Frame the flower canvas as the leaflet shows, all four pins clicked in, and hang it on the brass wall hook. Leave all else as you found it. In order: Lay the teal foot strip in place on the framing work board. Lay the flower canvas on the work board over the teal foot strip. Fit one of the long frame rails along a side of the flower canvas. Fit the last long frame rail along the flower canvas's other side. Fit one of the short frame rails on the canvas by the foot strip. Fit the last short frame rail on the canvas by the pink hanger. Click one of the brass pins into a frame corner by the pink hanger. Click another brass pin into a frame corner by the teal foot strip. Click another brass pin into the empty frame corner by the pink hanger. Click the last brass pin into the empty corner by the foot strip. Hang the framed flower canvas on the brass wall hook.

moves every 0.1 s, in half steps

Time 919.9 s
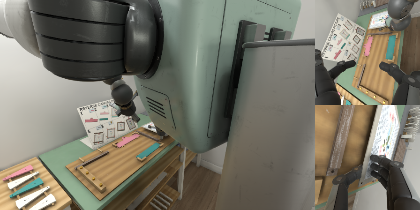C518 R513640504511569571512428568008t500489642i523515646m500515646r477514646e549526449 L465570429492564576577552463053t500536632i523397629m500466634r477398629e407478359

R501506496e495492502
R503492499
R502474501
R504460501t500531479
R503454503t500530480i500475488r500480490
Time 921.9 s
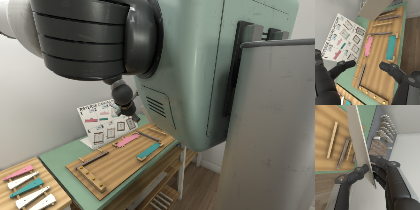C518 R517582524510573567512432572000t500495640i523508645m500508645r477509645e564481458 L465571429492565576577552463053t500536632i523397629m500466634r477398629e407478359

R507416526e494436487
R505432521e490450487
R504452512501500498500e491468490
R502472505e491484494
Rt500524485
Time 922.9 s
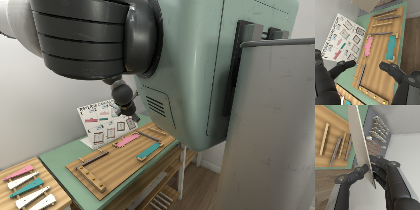C518 R519566528511573568511432572000t500495640i523508645m500508645r477508645e565467455 L465571429493565576577552463053t500536632i523397629m500466634r477398629e407478359

R535484445e560508506
R547480428e573508505
R556476417e567494498
R558476413e557482492
R554478416t500523486i500479488m500479488r500479488e549480489
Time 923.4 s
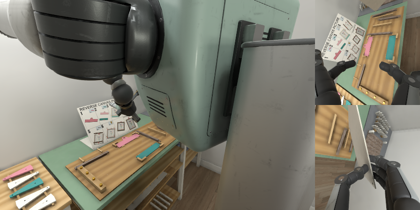C518 R531561509510573568511431572000t500495640i523508645m500508645r477508645e583465455 L465571429492565576577552463053t500536632i523397629m500466634r477398629e407478359

R550480423e537480489
R539484440e520476488
R528488457e510480491
R516492476
hold
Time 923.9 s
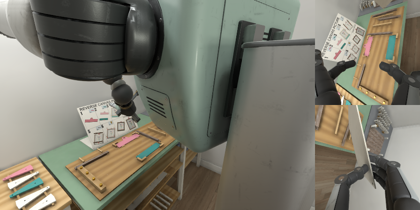C518 R540558495510573568511431572000t500495640i523508645m500508645r477508645e590461452 L465571429492565576577552463053t500536632i523397629m500466634r477398629e407478359

hold
hold
Rt500523487
R500498496 B501497503
B502491507
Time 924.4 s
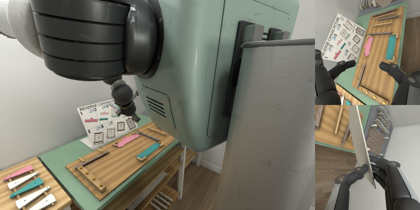C518 R540558495511573568511432572000t500495640i523508645m500508645r477508645e590460453 L465571429492565576577552464053t500536632i523397629m500466634r477398629e407478359

B503483513
B505476518
B506470522
B508464527
B509459531
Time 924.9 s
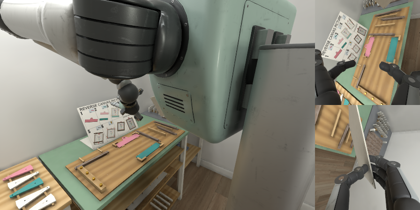C518 R537558505506573568506432573000t500495641i523508645m500508645r477508645e590461466 L467571434487565575580552469053t500536632i523397629m500466634r477398629e415478359

Rt500522488i500479487r500478487 B511454535
B512448539
B513445541
B514441544
B515438547
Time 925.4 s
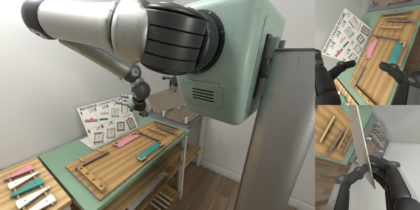C518 R530558525495573568495432573000t500494641i523508645m500508645r477508645e588461495 L471571444476565572583552481053t500536632i523397629m500466634r477398629e430478363

B515435549
B516434550
B516434551
B517433551
B516434550
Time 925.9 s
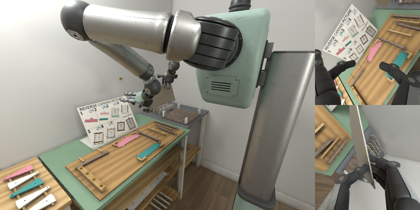C518 R517558549482573566481432571000t500494641i523508645m500508645r477508645e579461530 L474571458462565566585552498053t500536632i523397629m500466634r477398629e450478370

B515437548
B515438547
B514442544
B513445542
B512448540
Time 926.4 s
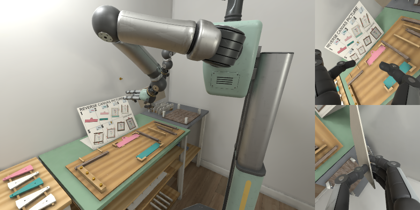C518 R501558568471573562469432566000t500494641i523508645m500508645r477508645e565460560 L475571471451565559584552513053t500536632i523397629m500466634r477398629e466478380

B511454536
B510459531
Ri500478486m500478487r500478486 B508462528
B506468524
B505476519
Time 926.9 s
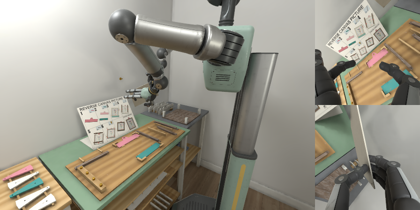C518 R488558579464573558462432562000t500494641i523508645m500508645r477508645e553460578 L473571480445565553582552522053t500536632i523397629m500465634r477398629e475478388

B504483513
B503489508
B501495504
hold
hold
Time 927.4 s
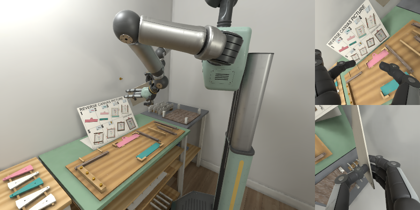C518 R484558581463573557460432561000t500494641i523508645m500508645r477508644e550460582 L473571481443565551582552525053t500536632i523397629m500466634r477398629e477478390

hold
hold
hold
hold
hold
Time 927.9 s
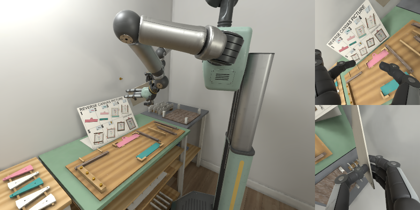C518 R485558581463573557460432561000t500494641i523508645m500508645r477508644e550461583 L473571481443565551582552525053t500536632i523397629m500466634r477398629e477478390

hold
R503482497
R503464497
R503448499
R503440499
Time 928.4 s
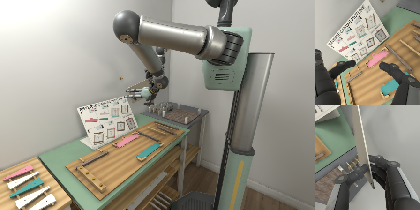C518 R485550581462573557460432561000t500494641i523507645m500508645r477507644e553458583 L473571481443565551582552525053t500536632i523397629m500466634r477398629e477478390

R504448500
R503458499
R501476498
hold
hold
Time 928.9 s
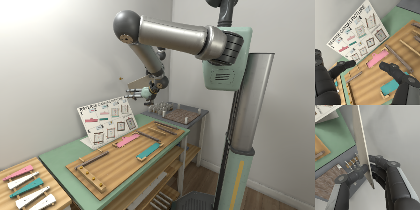C518 R485543582463573557460432561000t500494641i523507645m500507645r477507644e557454583 L473571481443565551582552525053t500536632i523397629m500466634r477398629e477478390

hold
B500501499
B501506491
B502515477
R502496494 B504526460
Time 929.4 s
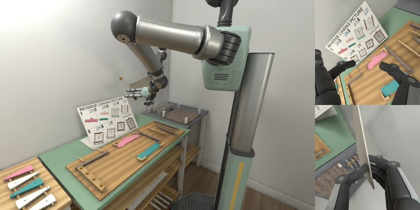C518 R490543584465573559463432563000t500494641i523507644m500507645r477507644e560454582 L473571484446565554583552521053t500536632i523397629m500466634r477398629e474478391

B506536447
B507542438
B508544433
B508544432
B507540439
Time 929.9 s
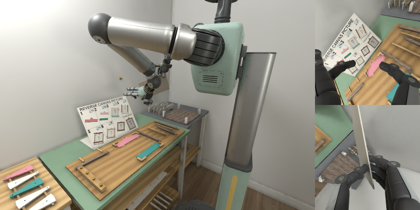C518 R512542583480573566479432570000t500494641i523507644m500507645r477507644e580454566 L472571490460564565585552501053t500536632i523397629m500466634r477398629e453478401

Rt500523487i500477485m500478486r500477486 B506534448
B505525460
B503515476
hold
hold
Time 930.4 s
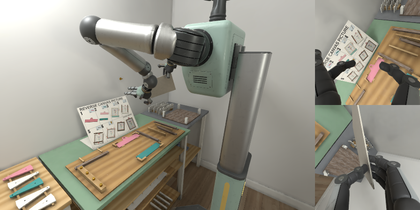C518 R521543582487573567486432572000t500494641i523507644m500507644r477507644e590454557 L472571494467565569585552492053t500536632i523397629m500466634r477398629e442478409

B500500500
R504504500 L504502500
R500514496e496518500 L499514497e500516500
R496526494e498534499 L498530495e501532498
R498538495e498544499 L500542496e499544497
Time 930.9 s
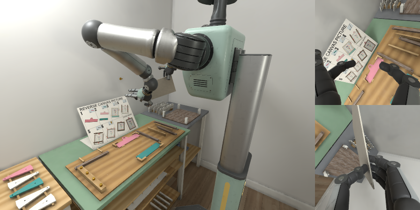C518 R522548582487573567486432572000t500494641i523507644m500507644r477507644e589458557 L473576494467565569585552492053t500536632i523397629m500465634r477398629e442481409

R501548498e495548502 L501548498e498550499
R503550499e492548503 L503550499e498550499
R503544499e495544502 L503546497e498546499
R501536496e498540499 L501536496e499540497
R502538494e498542499 L501538496e501540498
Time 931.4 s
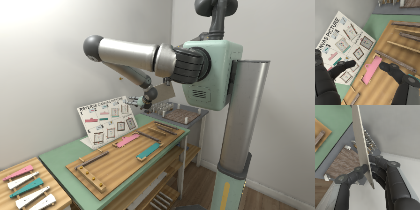C518 R522561583487573567486432572000t500494641i523507644m500507644r477507644e589470557 L473588495467565569585552492053t500536632i523397629m500465634r477398629e442494409

R501538496e497544501 L501540496e500542500
R501538498e497542501 L501540498e500542500
R501538498e496542500 L501538498e499542497
R501538496e496540500 L501538498e499540497
R501532496e498536499 L501532498e500536500
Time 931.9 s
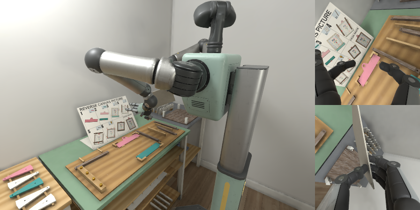C518 R522572583487573567486432572000t500494641i523507644m500507644r477507644e589481557 L473600495467565569585552492053t500536632i523397629m500466634r477398629e442505409

R501522496e503534497 L501524496e503528499
R501510496 Le502514501
hold
hold
hold
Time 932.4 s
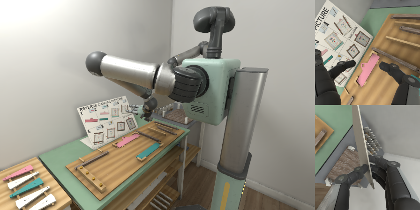C518 R522574582487573567486432572000t500494641i523507644m500507644r477507644e590485556 L473602494467565569585552492053t500536632i523397629m500466634r477398629e442509409

hold
R498494495497504503500 L501482498
R495488491491508507500e500486494 L503458499
R494482489487514512500e504476489 L503434499
R492480488484516513500e506482490 L503416497
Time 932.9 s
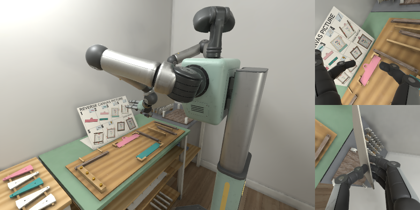C518 R521572581488577562496437577000t500494641i523507644m500507644r477507644e590483555 L473592495467565569585552492053t500536632i523397629m500466634r477398629e443502408

R490480487482518514500 L501402496
R488478487482520514500 L501394498
R488480487482522514500 L500392500
R487482484482520514500 L501394498e529426460
R487482484482520512500 L501394498e530432456
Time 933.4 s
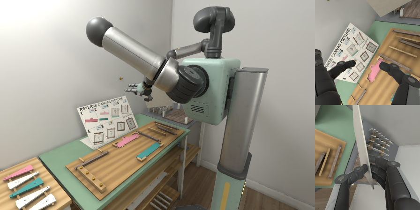C518 R517567578488586550519452586000t500494641i523507644m500507644r477507644e593481555 L473563494467565569585552492053t500536632i523397629m500466634r477398629e450481400

R489482485482522512500 L503394499e530444452
R489484485480524512500 L501394498e529452449
R488484487481522510500 L501396498
R486486486484522509500 L501392498
R487486484484524509500 L501396498
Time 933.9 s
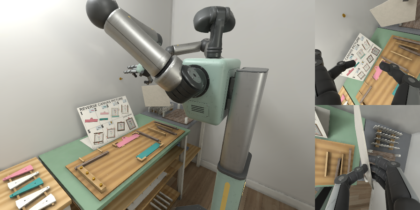C518 R513564574489592538542470586000t500494641i523507644m500507644r477507644e592481554 L473534494467565569585552492053t500536632i523397629m500466634r477398629e458467386

R489486485484524509500e490490494 L501402498
R489488485482524508500e490482487 L501408498
R489488483482524508500e487488490 L503430499
R487488484484526507500 L501448498
R487490484484524507500 L501474498
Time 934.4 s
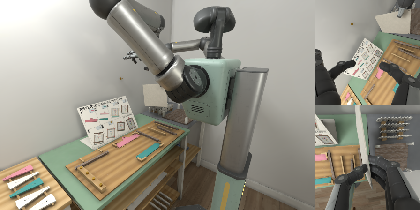C518 R510561570489596525563487577000t500493641i523507644m500507644r477507644e590478552 L474515494467565569585552492053t500536632i523397629m500466634r477398629e464462380

R487492484485524505500
R493496491490514503500 L501498498
hold
hold
hold
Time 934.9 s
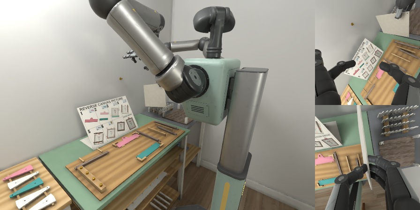C518 R508561569490598520569493572000t500493642i523507644m500507644r477507644e589479553 L473514495467565569585552492053t500536632i523397629m500466634r477398629e464462379

R501496496
R500496496499502502500
R495496491493512502500
R491494486486522503500
R488494482486526503500t500525485i500479486
